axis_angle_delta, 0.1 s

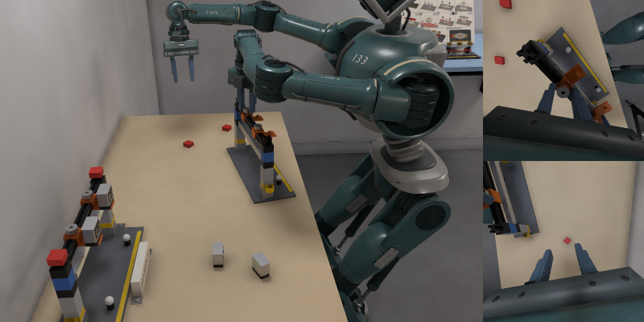R 586 -285 257, -5 26 -97, 98 21 0, 43. L 388 -153 201, 0 0 -100, -76 66 0, 31. Base. Camera 473 1076 734, -5 -86 -51, -100 6 -1

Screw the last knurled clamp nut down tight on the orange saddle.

right position: 0.0 0.0 0.0
left rotation: 0.00 0.00 1.00 30.0
base: 0.0 0.0 0.0
